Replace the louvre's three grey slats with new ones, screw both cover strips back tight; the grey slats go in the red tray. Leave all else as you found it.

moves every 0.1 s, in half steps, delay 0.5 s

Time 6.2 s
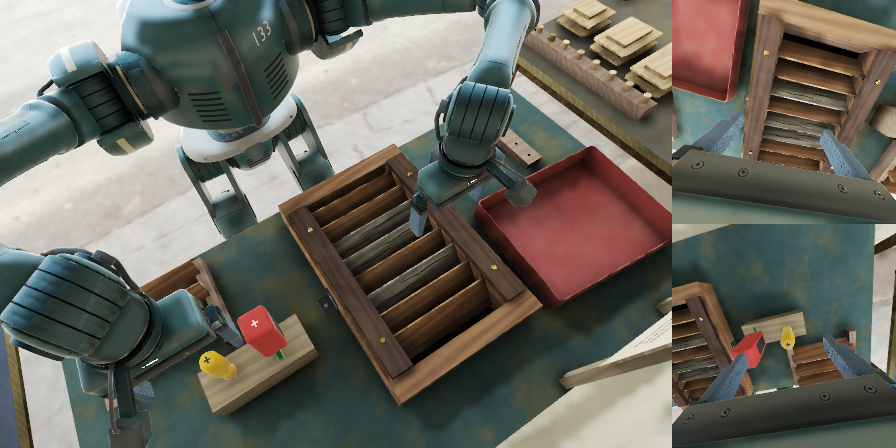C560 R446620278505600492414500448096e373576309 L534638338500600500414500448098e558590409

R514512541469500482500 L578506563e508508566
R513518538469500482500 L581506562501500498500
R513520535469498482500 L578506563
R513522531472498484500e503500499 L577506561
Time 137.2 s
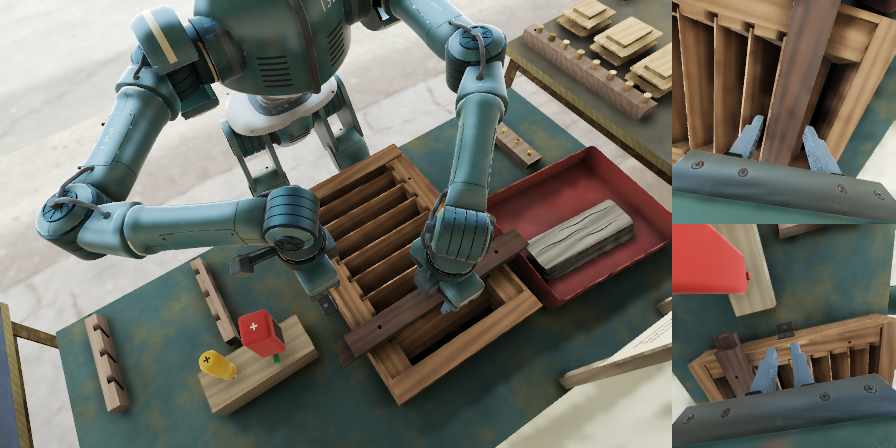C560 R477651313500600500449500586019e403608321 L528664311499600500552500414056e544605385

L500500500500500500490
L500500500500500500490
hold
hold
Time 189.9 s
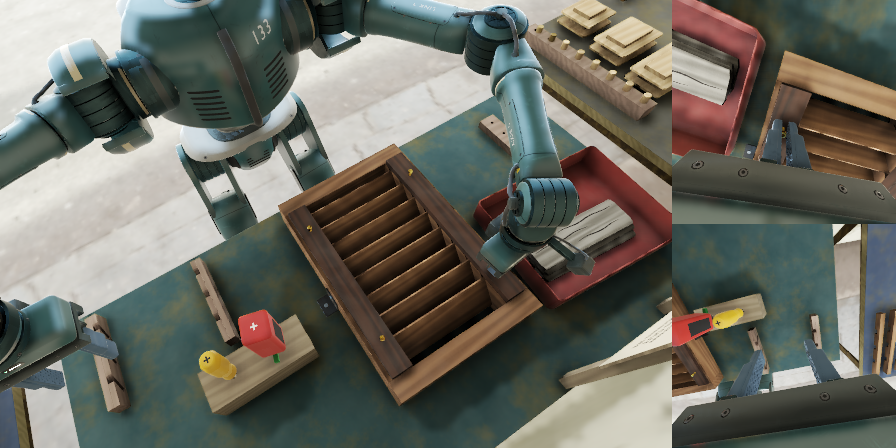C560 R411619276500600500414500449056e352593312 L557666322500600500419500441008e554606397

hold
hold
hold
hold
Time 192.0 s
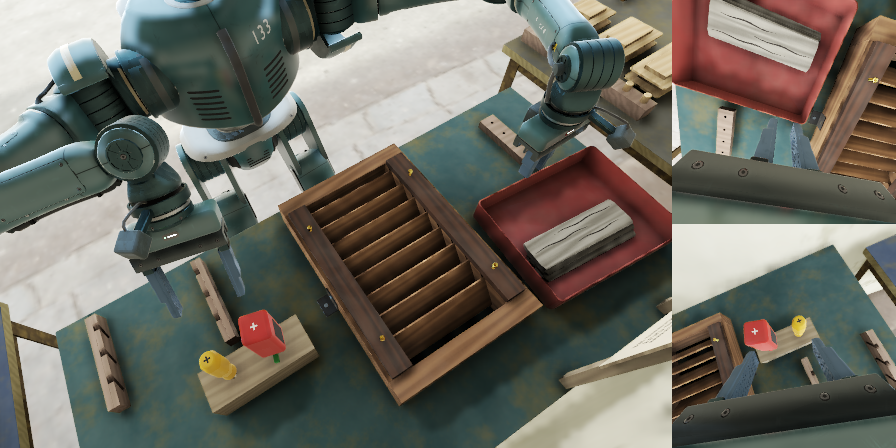C560 R449624299518579442405499469075e371588305 L576645366501600499415500447020e565601442

hold
hold
hold
R503514488500500500485
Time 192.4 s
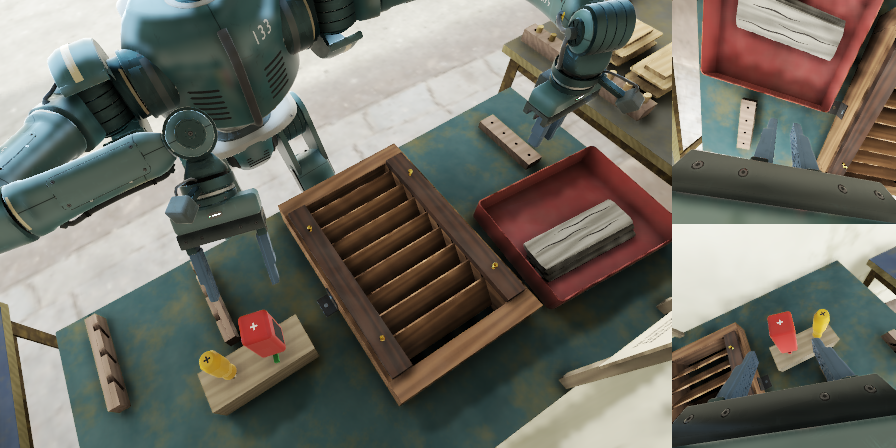C560 R457627302519571432404500473075e380588304 L580642375501600500414500449020e564601448

R506526473
R509536462503502499500
R509538458
R511540459
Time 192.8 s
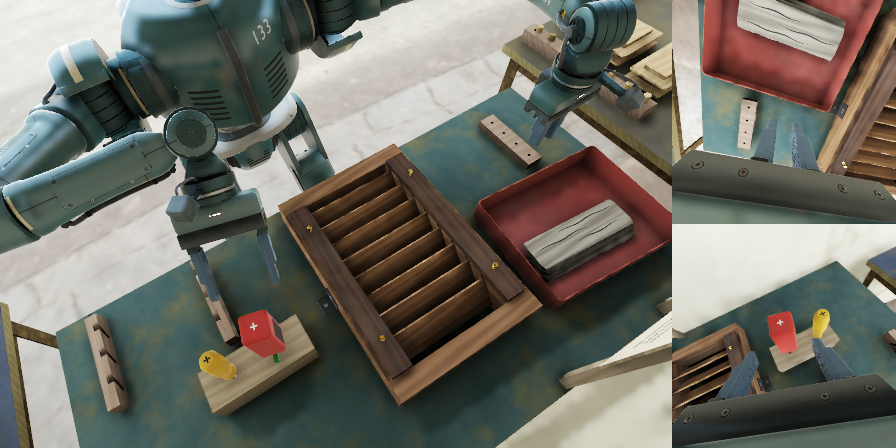C560 R456627302519571432404500473075e379588304 L580642376501600500414500449020e564601448

R510540461501500498500
R509538462
R509534465
R507530471500500500500
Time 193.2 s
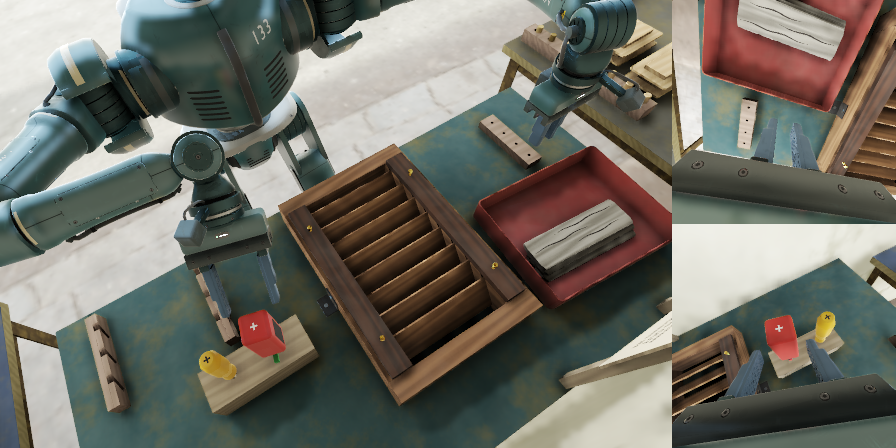C560 R458633295519572433404500474060e378592303 L580642376501600500414500449020e564601448

R506526477
R503514488
R501504496
R500500500
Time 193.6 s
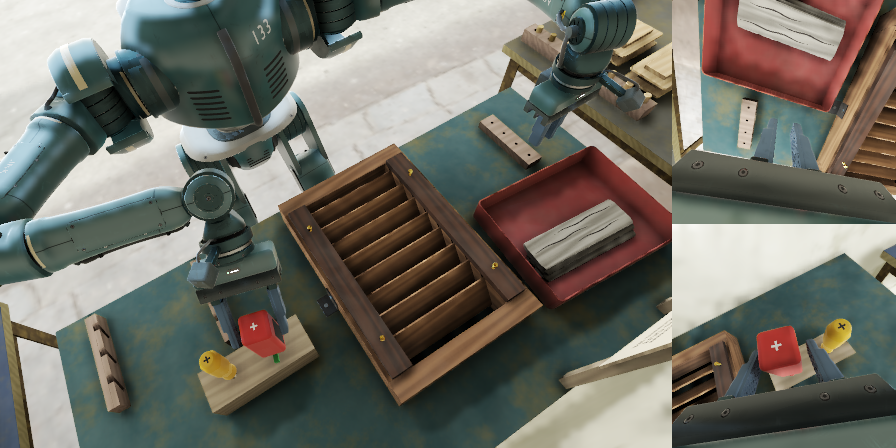C560 R460641287519572433403501474060e378597302 L580642375501600500414500449020e564601448

R500500500500500500460
R500500500500500500460
R500500500500500500460
R500500500500500500460
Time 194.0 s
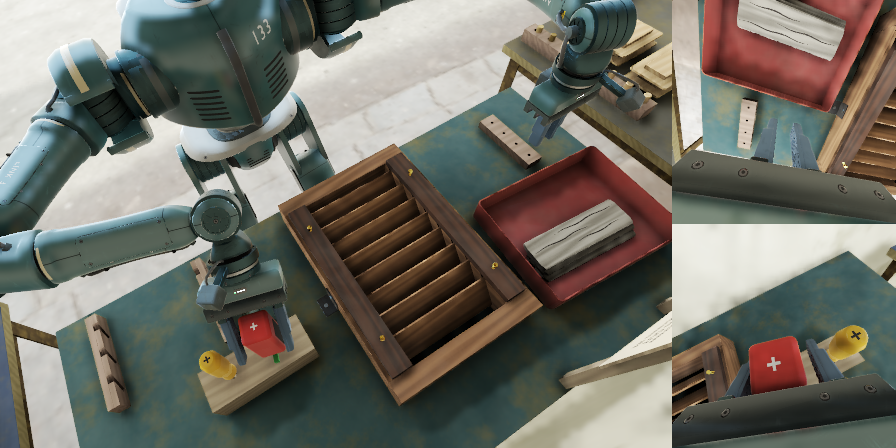C560 R461645284519572433404501474060e378599302 L580642376501600500414500449020e564601448

R500500500500500500460
R500500500502500501490
R500500500502500501490
R499500502500500500490
hold
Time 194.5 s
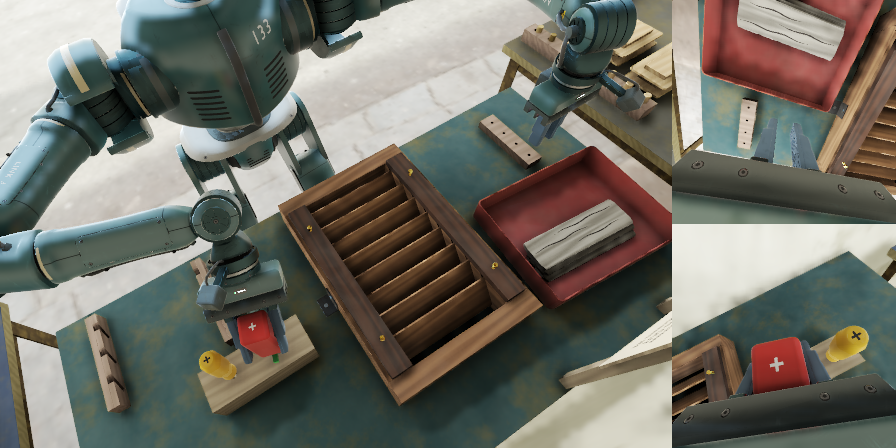C560 R461645284519572433404501474042e378599302 L580642376501600500414500449020e564601448

hold
hold
hold
hold
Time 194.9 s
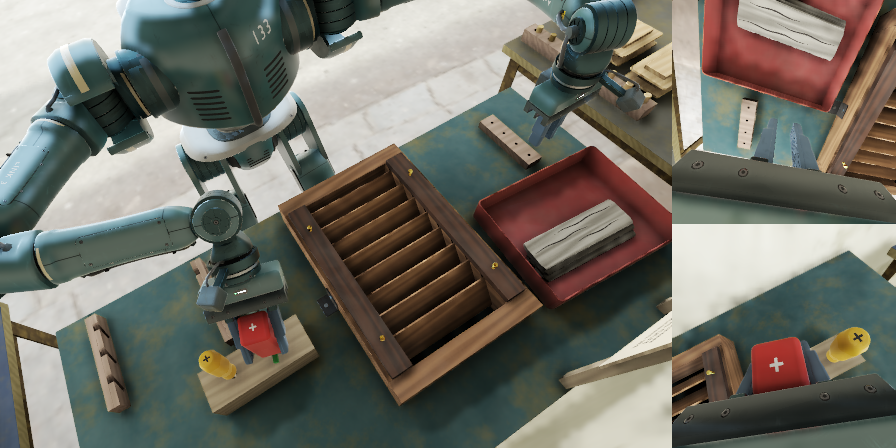C560 R461645284519572433404501474042e378599302 L580642375501600500414500449020e564601448

R500480500
R500458500
R501440498
R501436498
R501434498
R503438499
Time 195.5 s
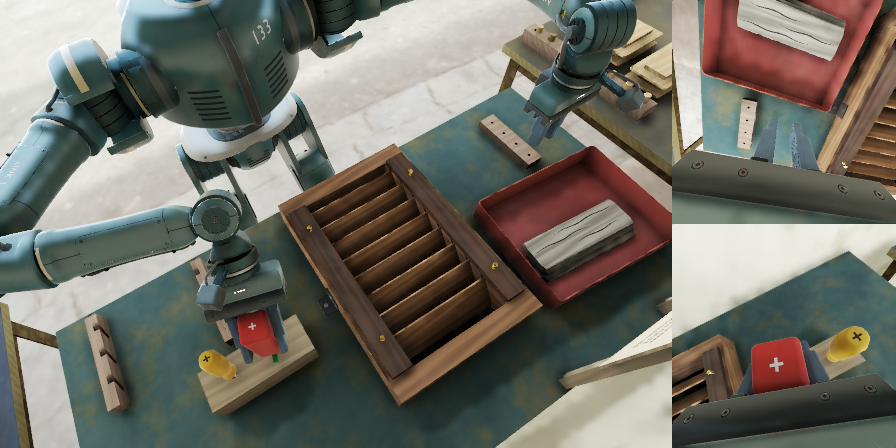C560 R461644284519572433404501474042e378598302 L580642375501600500414500449020e564601448

R514458505e512474503
R522478507
R519490508
R511494505
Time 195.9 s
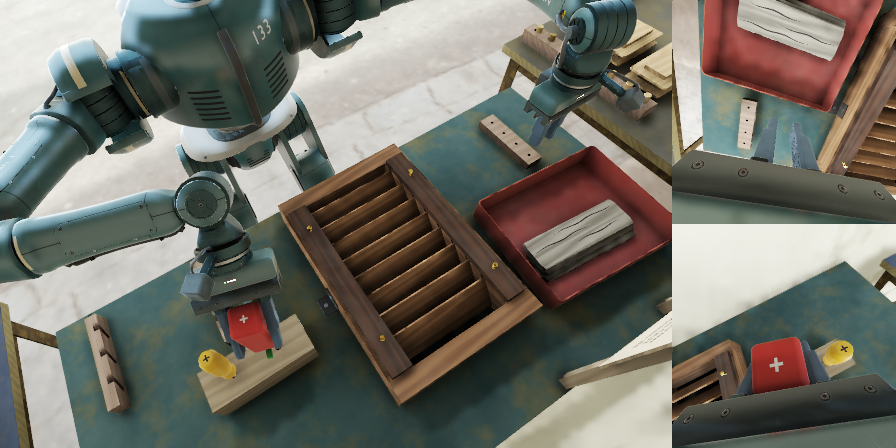C560 R461631283519572434403501474042e377593303 L580642375501600500414500449020e564601448

R505496503
hold
R500498500
hold
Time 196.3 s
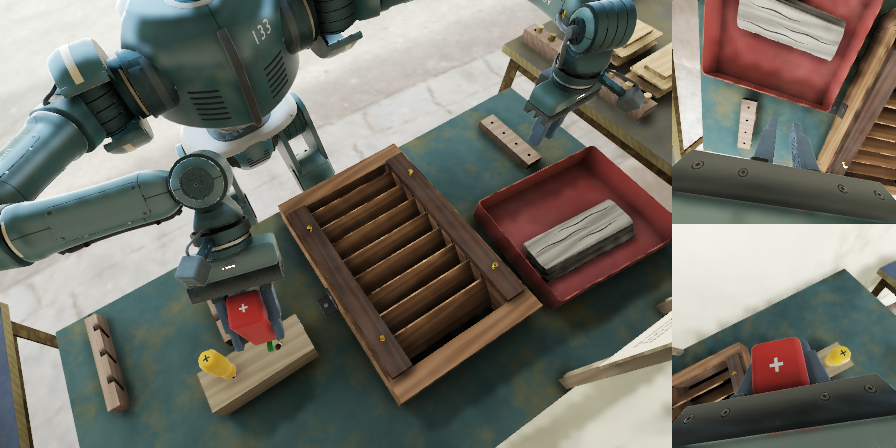C560 R465625285519572433403501474042e381589303 L580642375501600500414500449020e564601448

hold
R506476502500496500500 L483496479489506498480
R516456501500488500500 L464492457479512495500e499492502
R538462504498472499500 L453486441472516495500
R562482505498456499500 L445484434469518496500
R574494509498448499500 L443486430466520496500
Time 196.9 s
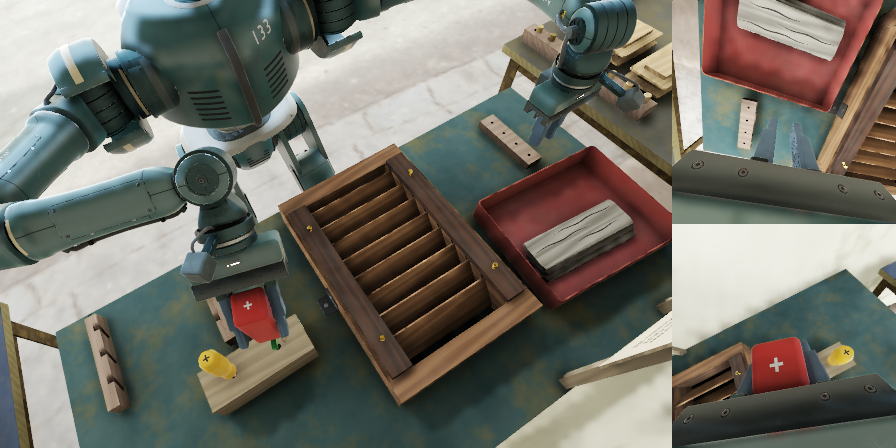C560 R465625285519572433404501474042e382589303 L580642375501600500414500449020e564601448

R575496510500446500500 L443486430465520495500
R573498510500446500500 L442482432465520495500
R573498510498446499500 L439482433467520495500
R573500510498446499500 L440482431466520494500
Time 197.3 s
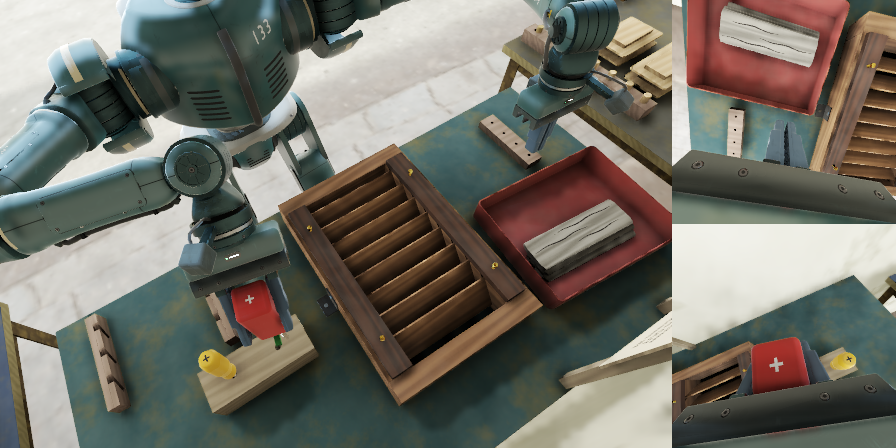C560 R471619285529572436408501460042e382587304 L573640366503599484410496457000e564601448

R571498512498446499500 L442482432465520495500
R570498514498446499500 L441480434465520495500e501498484
R569500513498448499500 L441480434467520495500
R557502509498462499500 L439480433467520495500
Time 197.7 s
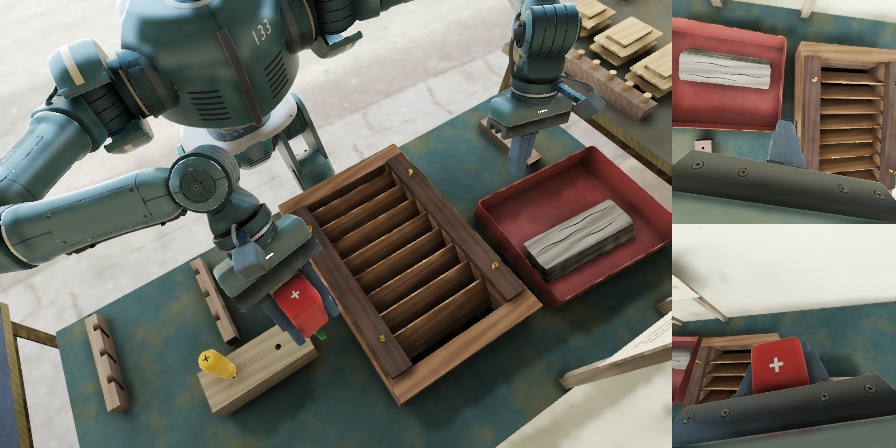C560 R487618287551571452431501428042e386590303 L560637351503592460404491472000e564601446

R539506507500476500500 L441482434466520496500
R523504506500488500500 L440480435465520495500
R512502503500494500500 L438478434465520495500
R504500501 L437482429467520495500
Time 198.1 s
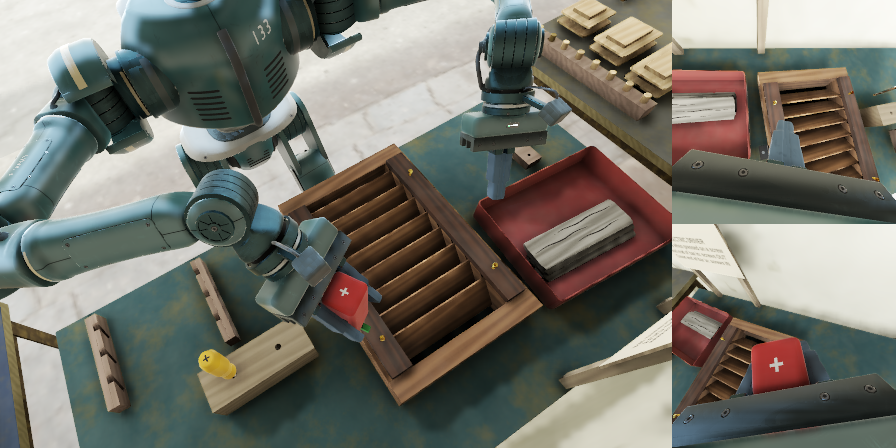C560 R502618290566571475464500407042e393594302 L548633336499579438401490489000e565601442

L442490422469518496500
L450502420475514498500e491516431
L461512423482508498500e488514429
L474518434489504498500
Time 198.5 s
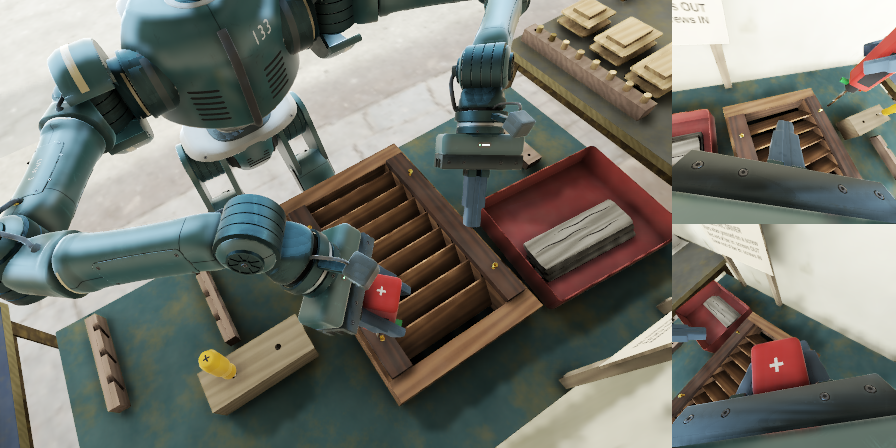C560 R510619291569571485479500402042e398596302 L535629322492561422400494506000e565604434

L485522447
L496514471
hold
hold
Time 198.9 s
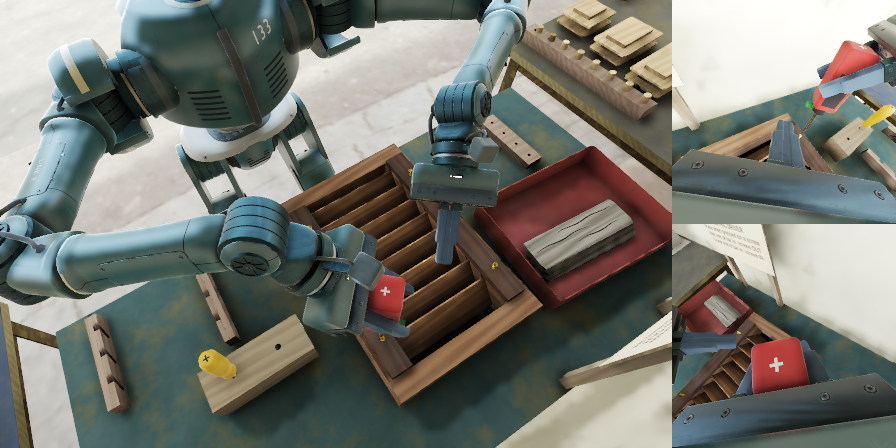C560 R510619291569571486480500402042e398596302 L524628305483545412402499519000e563607420

hold
R500498500 L500500500
hold
hold
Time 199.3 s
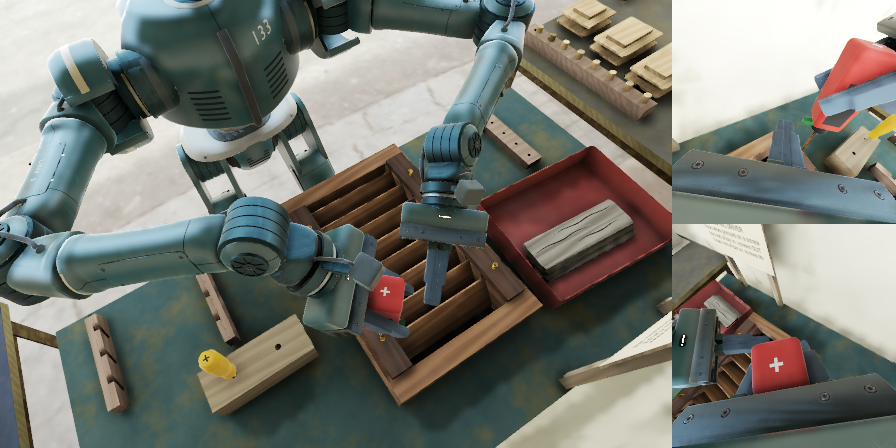C560 R510620291569571486480500402042e398596302 L521631295482542411402501520000e561609413

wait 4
R501498503
hold
hold
hold
L490506486
L480512472
L476516464499502502500
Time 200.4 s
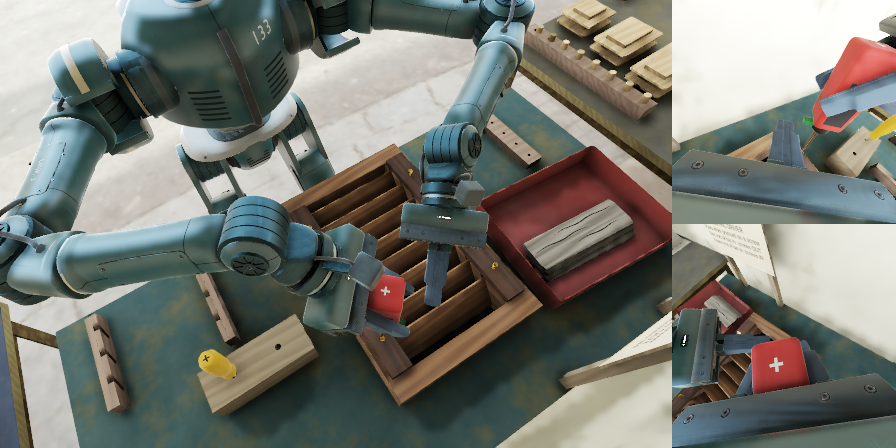C560 R511619291569571486480500402042e399596302 L521631296483542411402501520000e561609413

L476514467
L477510480
L477502494
L479498503
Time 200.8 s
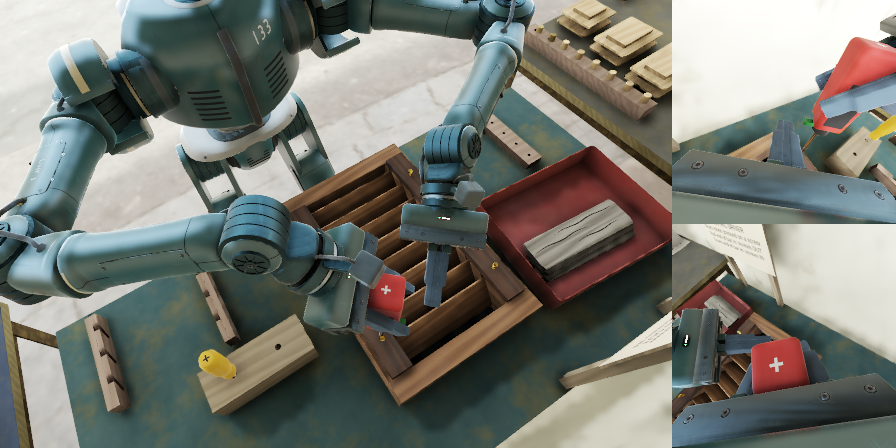C560 R511619292569571486480500402042e399596302 L519632294482542411402501520000e560610410

L481500504
L483500503
hold
hold
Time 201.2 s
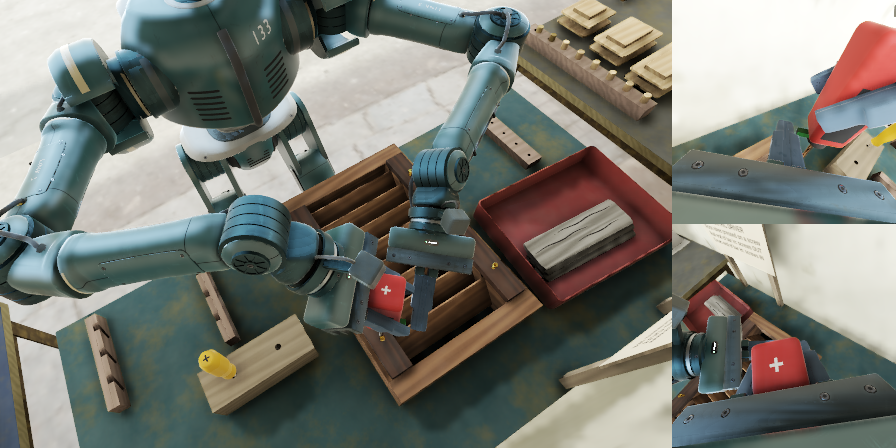C560 R511619291569571486480500402042e399596302 L514635288481542411402500521000e558612404

hold
L515496506
R503500499 L534490514
R503512502 L539476543
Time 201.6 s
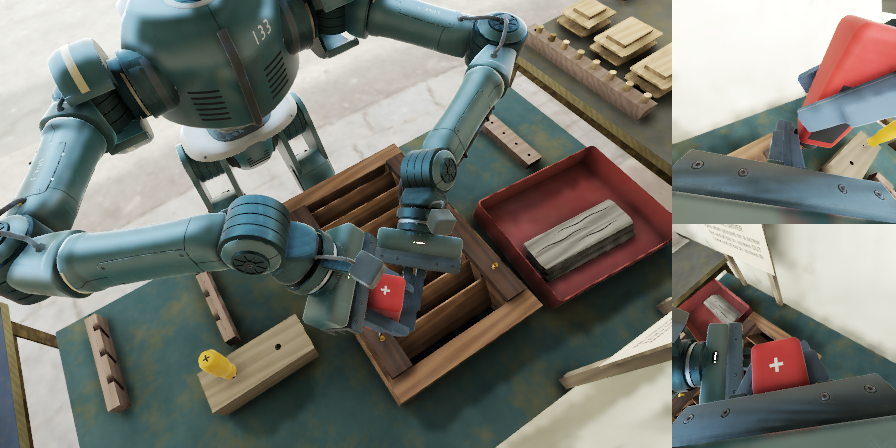C560 R510620291569571486480500402042e399596302 L512635288482542411402500520000e557613403

R504522505499498502500 L529464575502500501540
R504522505 L529462589503496499540
R506520502 L537470592506492499540
R503522499 L547486587509488501540
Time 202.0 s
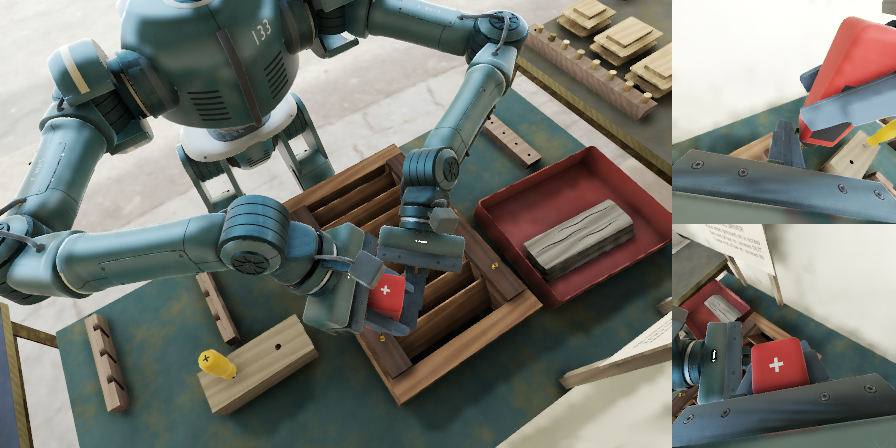C560 R511620291569571486480500402042e399596302 L515634290482542411402500520000e559612406

R500524500 L559500584513484502537
R498528499 L570512579518478502500
R500530500 L576520573519474503500
R501530498 L580524571519474503500
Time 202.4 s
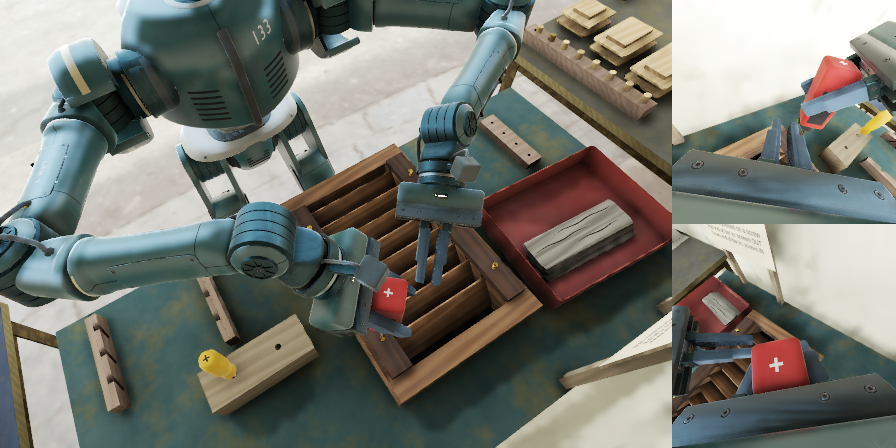C560 R512624292569571486481499402042e400598302 L522627307484544411402500517019e564608423

L580524571519474503500
R502532497 L578524570519474503500
L580524571522474503500
R502532497 L579524573522474503500
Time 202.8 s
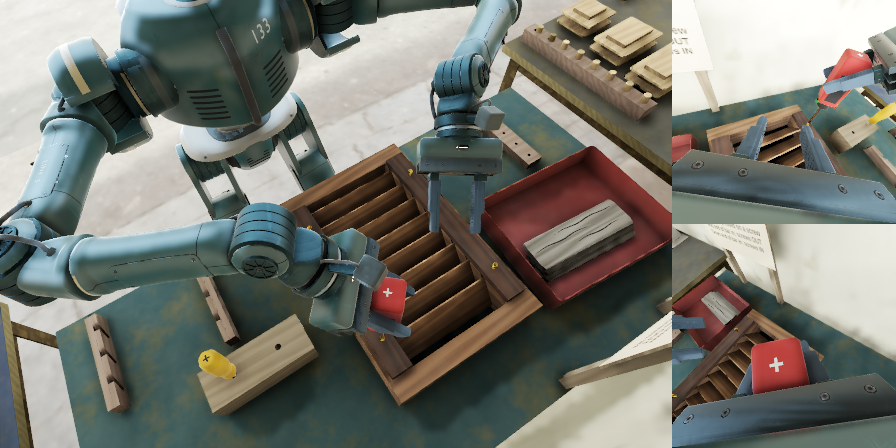C560 R511624292569571485481498402042e399599302 L535628325496553415400497502055e565606441

R501532498 L579522573519474503500
R501532498 L579522573519474503500
L576524573519474503500
R502532497 L574524572521474502500
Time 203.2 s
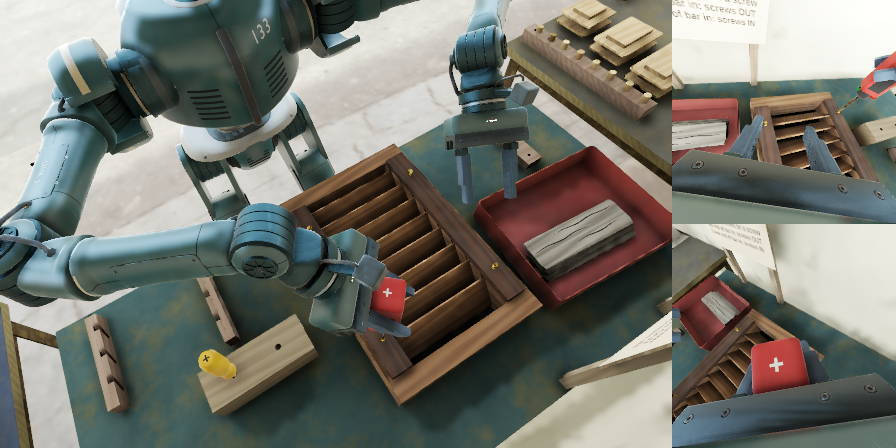C560 R511625292569571486481498402042e399599302 L552633341510565424402495483056e563606455

R502532497 L571520567518476502500
R501532498 L558516554515480503500
R501532498 L545512540512484501500
L523508520507492500500
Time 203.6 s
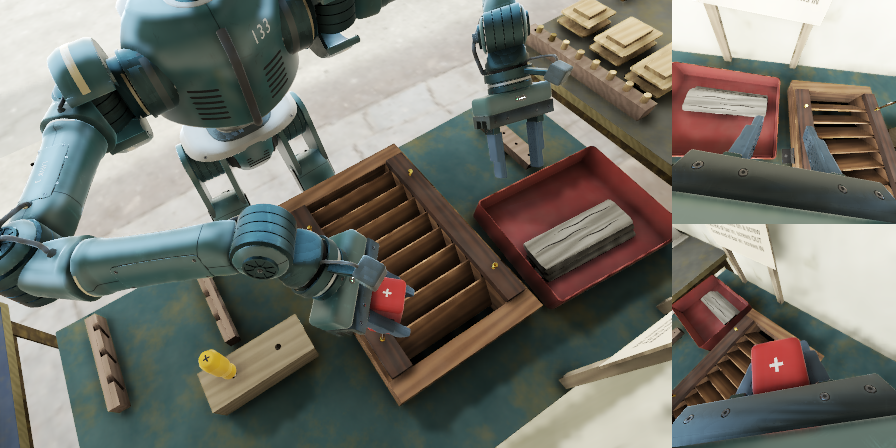C560 R511625292569570485481498402042e399599302 L568637357522575437407496463056e559607466

hold
hold
hold
hold
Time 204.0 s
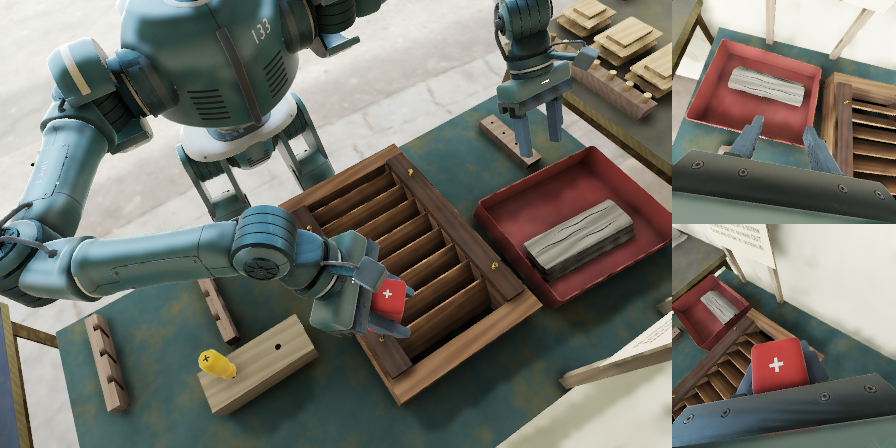C560 R511626292569571485481498402042e399599302 L580641370529581449413499450056e557607471

hold
L502502497
L503502495
hold
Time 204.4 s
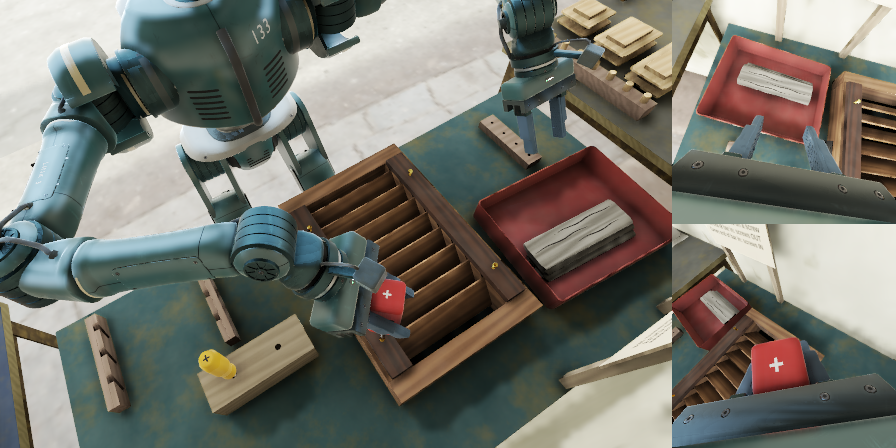C560 R511626292569571485481498402042e399600302 L581641371529582451414500449056e557607472

hold
R501522498
hold
hold
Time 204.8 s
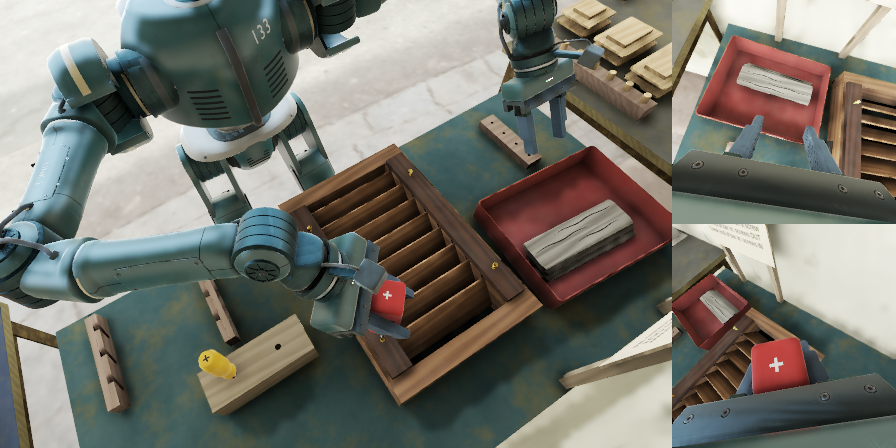C560 R511627292569571486481499402042e399600302 L581641371529582451414500449056e557607471

hold
hold
hold
R501510498
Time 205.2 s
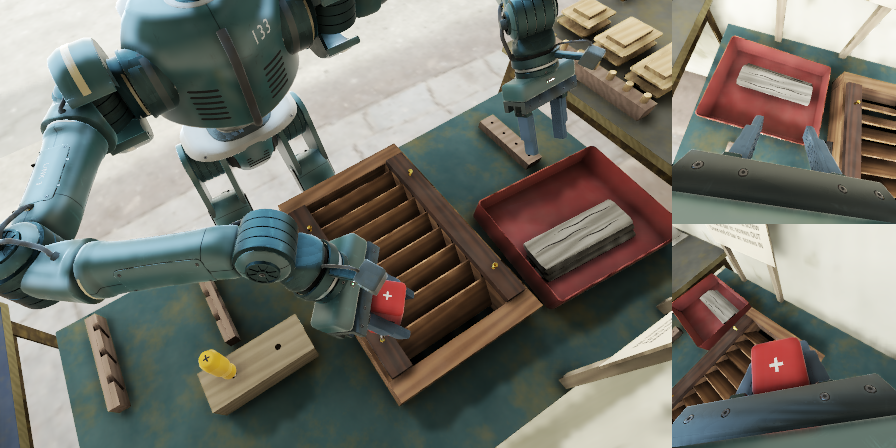C560 R511627292569571486482499402042e399600302 L581641370529582451414500449056e557607471

R501500498
R501496498502500501500
R500492500502496501500e502490501
R499470502
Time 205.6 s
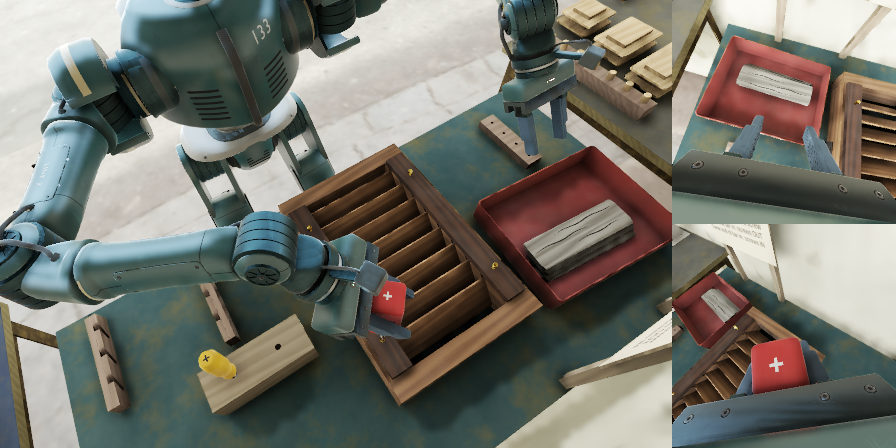C560 R511627292570571487483499401042e399600302 L581641370529582451414500449056e557607471

R494450508
R478454536
R461472568
R449486586
R445494593500498500500
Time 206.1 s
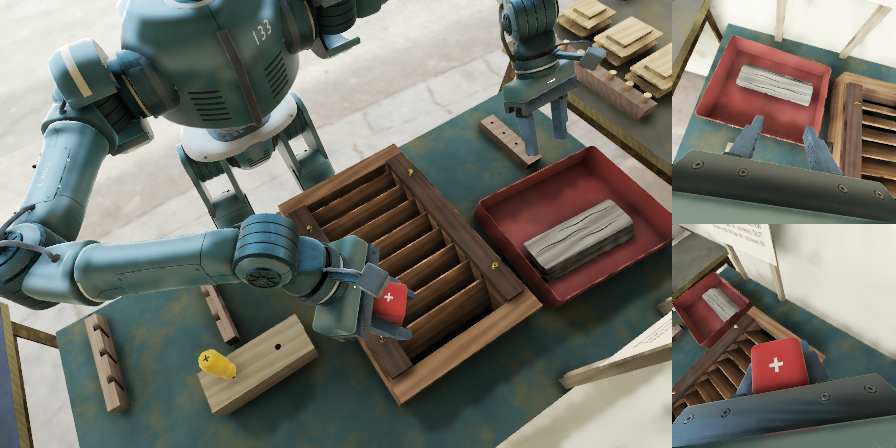C560 R512626292569571489484500401042e399598302 L582641370529582451414500449056e557607471

R445500593
R445500593
R443500595
R443500595e477478506
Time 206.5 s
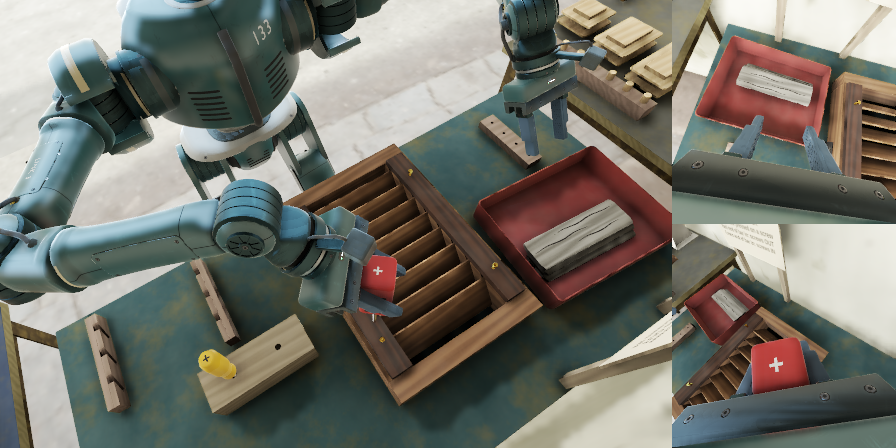C560 R506618302569571488484499401042e393594302 L581641370529582451414500449056e557607471

R445498593e483474508
R448500588e491476506
R461504568e498484503
R475506544
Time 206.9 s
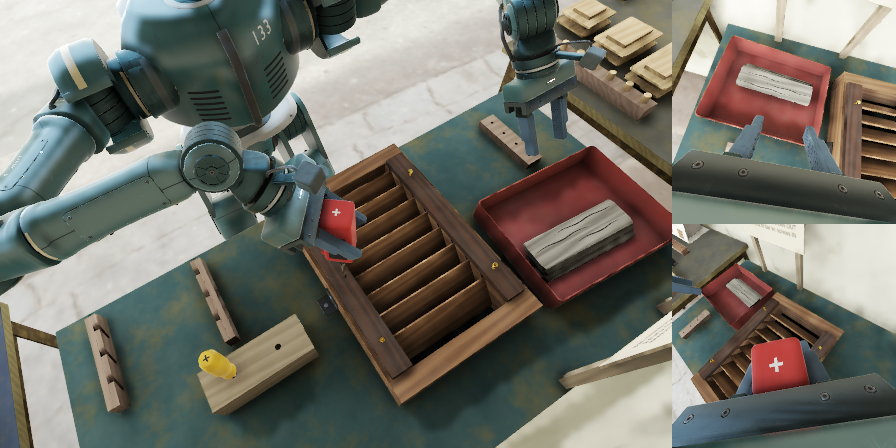C560 R494618322570571489485499401042e385592302 L581641370529582451414500449056e557607471

R486506524
R491504513
hold
R499500502
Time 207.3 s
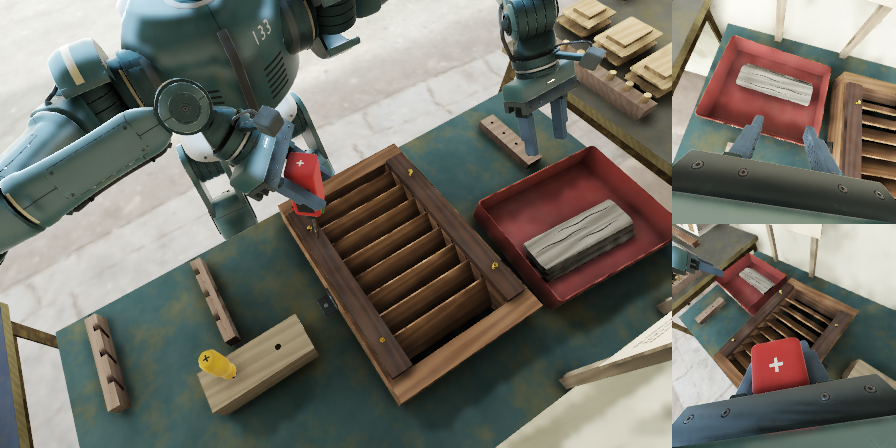C560 R482618341570571489485499401042e383587304 L581641370529582451414500449056e557607471

hold
hold
hold
R496510502
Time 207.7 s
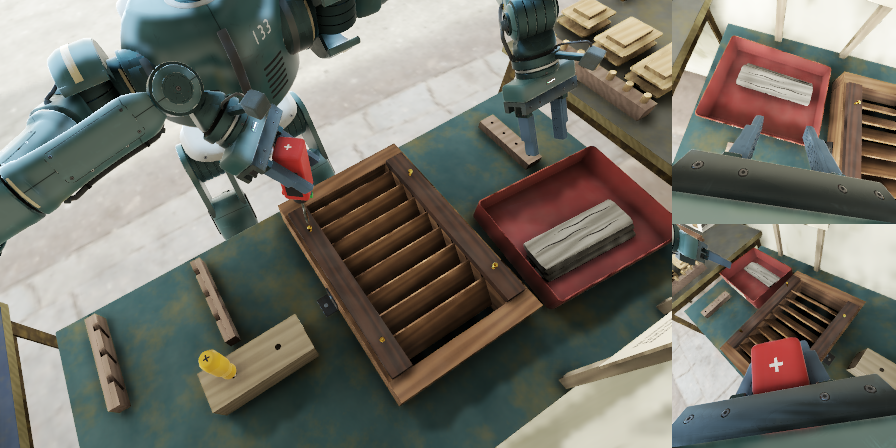C560 R479620345569571489485499401042e383586304 L581641370529582451414500449056e557607471

R495522504
R499524502
R504520498
R503522499
R497524501
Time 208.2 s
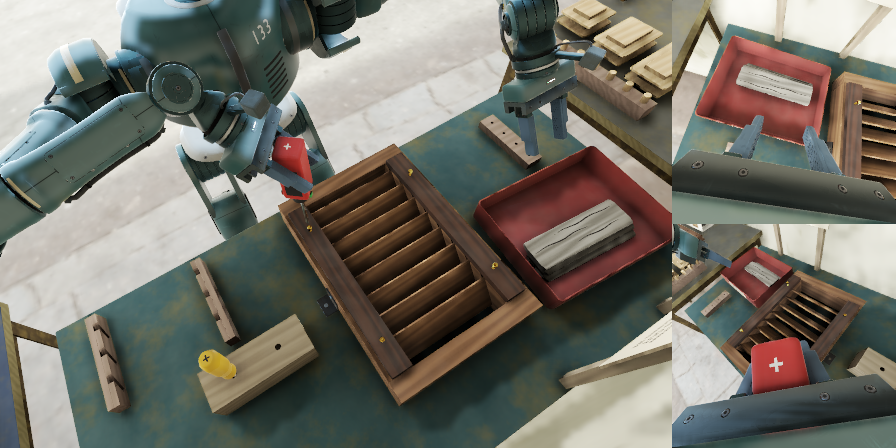C560 R479620346569571489485499401042e383587304 L581641370529582451414500449056e557607471

R497526501
hold
hold
hold
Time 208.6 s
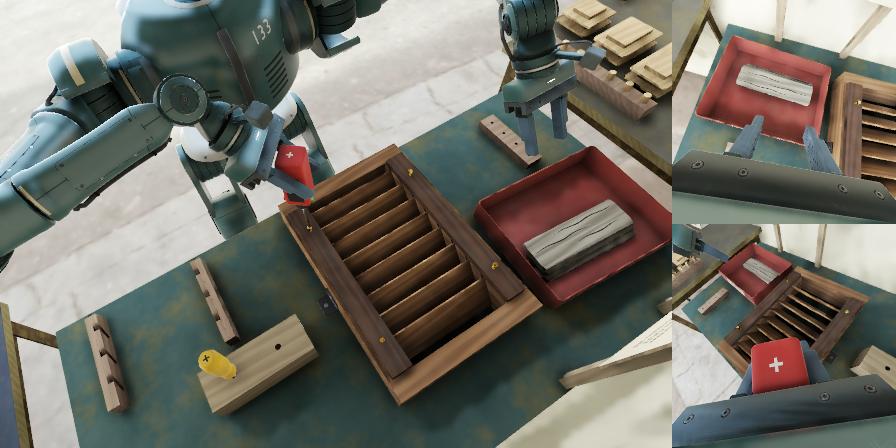C560 R479625346569571489485500401042e384589303 L581641370529582451414500449056e557607471

hold
hold
R501528498
R501528498
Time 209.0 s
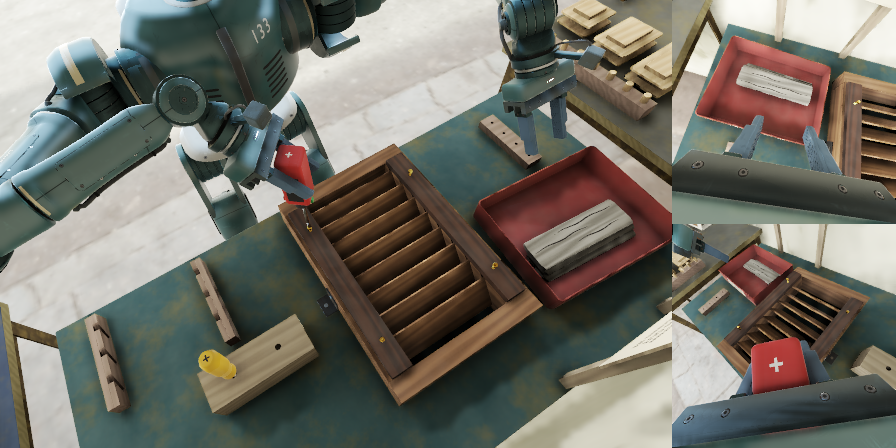C560 R479625346570570489485499401042e383590303 L581641370529582451414500449056e557607471

R501530498
hold
hold
R501528498
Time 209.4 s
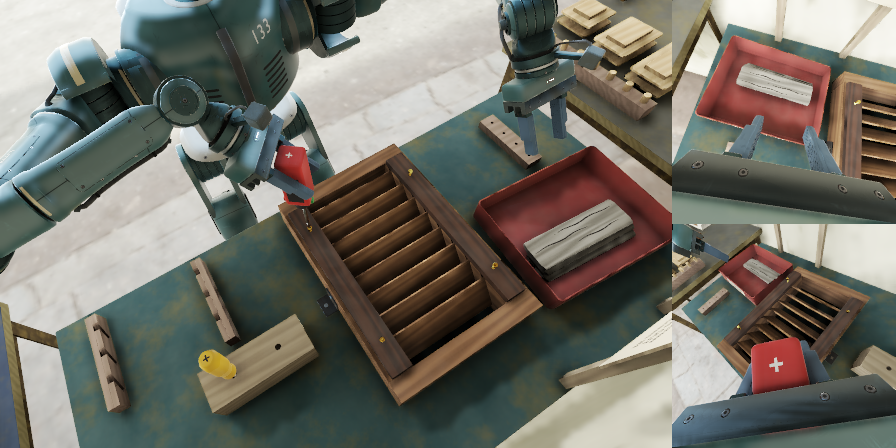C560 R479625346570570489485499401042e383590303 L581641370529582451414500449056e557607471

hold
hold
hold
hold
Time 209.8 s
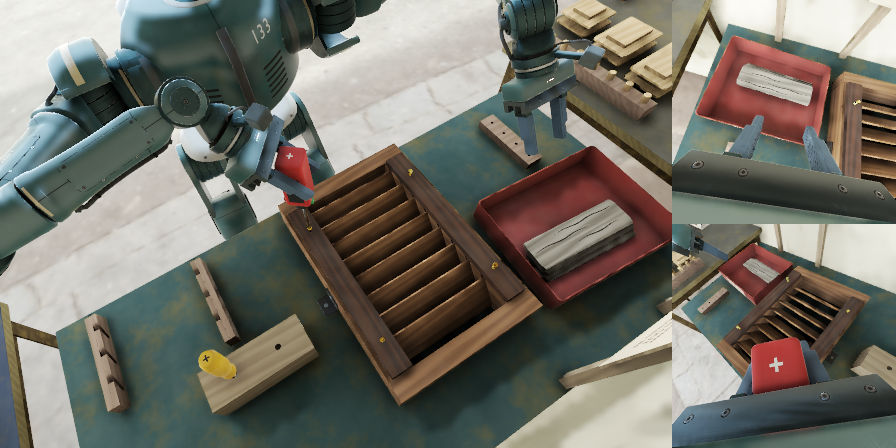C560 R479626346570570489485499401042e384590303 L581641370529582451414500449056e557607471

R501526498
R500528500
R500528500
R501528498
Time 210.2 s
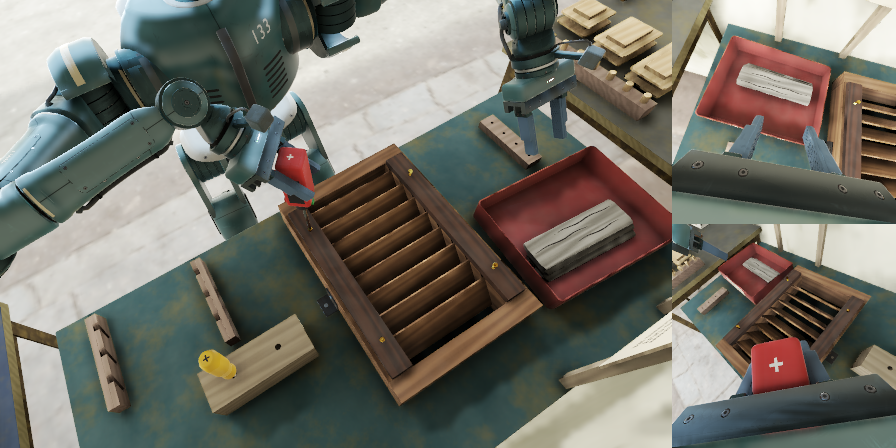C560 R479626346570571489485499401042e384590303 L581641370529582451414500449056e557607471

R501528498
R501528498
hold
hold
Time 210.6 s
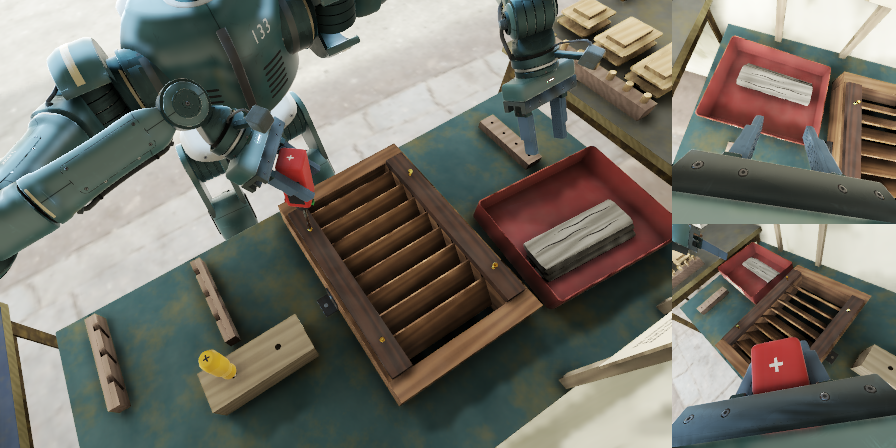C560 R479626346570570489485499401042e384591303 L581641370529582451414500449056e557607471

hold
hold
R498524499
hold
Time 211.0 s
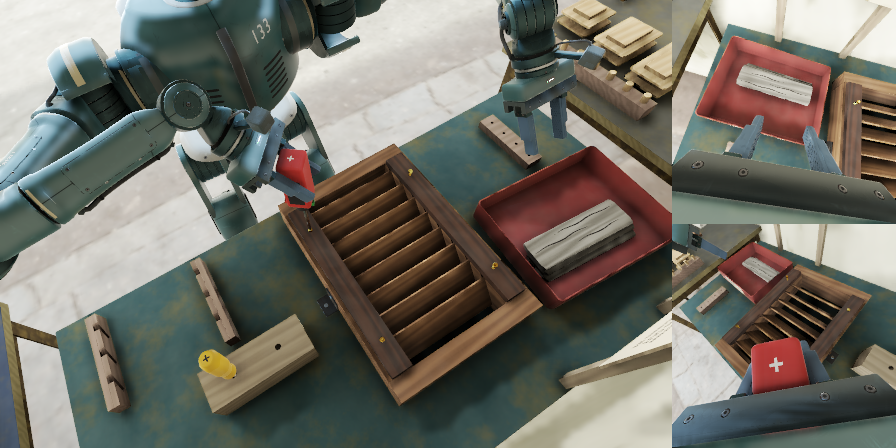C560 R479627346570571489485499401042e384591303 L581641370529582451414500449056e557607471

hold
R498512499
R498500499
R498498499502500504500
R500492500501496503500
R500472500
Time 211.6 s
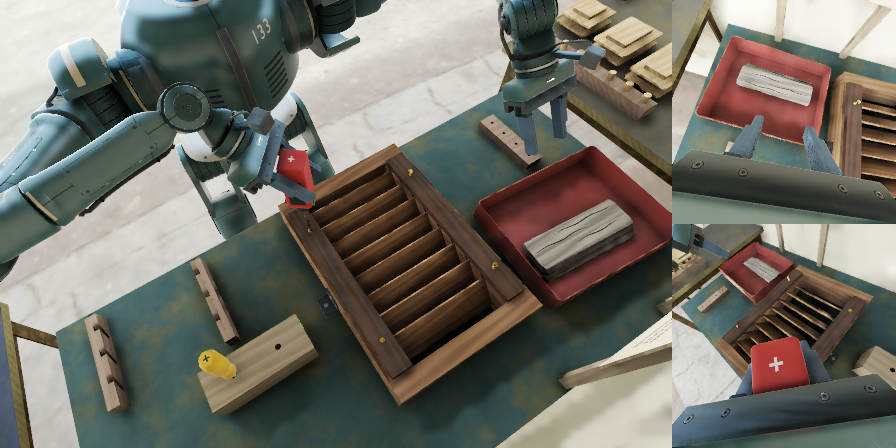C560 R479627346571570489486499401042e384591302 L581641370529582451414500449056e557607471

R505452503
R533456520500502500500e545460509
R565472536500506500500e590456513
R586486548500510500500e621460521
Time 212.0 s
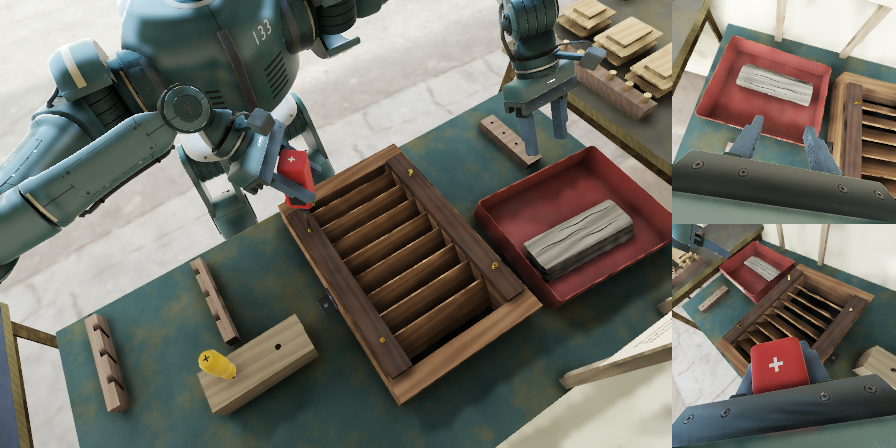C560 R480627346570571491488500401042e383592302 L581641370529582451414500449056e557607471

R591494552500512500500e624468531 L500502500
R589498550500512500500e616474539
R589498550499512497500e610480548
R590500549499512497500e603484555
